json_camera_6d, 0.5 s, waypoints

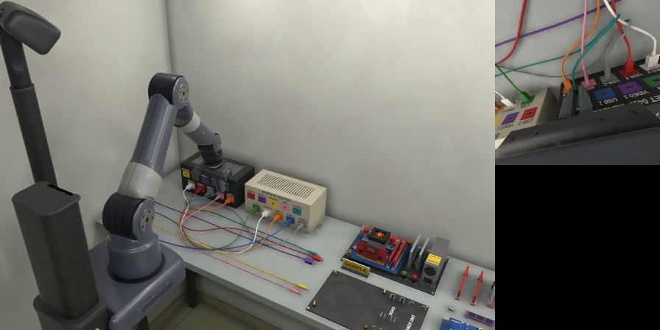R -101 88 1783, 14 75 65, -84 -26 48, 8. Base. Camera 1825, -1 -88 -48
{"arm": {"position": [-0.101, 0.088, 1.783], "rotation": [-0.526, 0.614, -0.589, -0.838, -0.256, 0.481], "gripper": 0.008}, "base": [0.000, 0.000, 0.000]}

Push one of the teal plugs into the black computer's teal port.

{"arm": {"position": [-0.092, 0.081, 1.796], "rotation": [-0.524, 0.617, -0.587, -0.839, -0.256, 0.481], "gripper": 0.000}, "base": [0.000, 0.000, 0.000]}
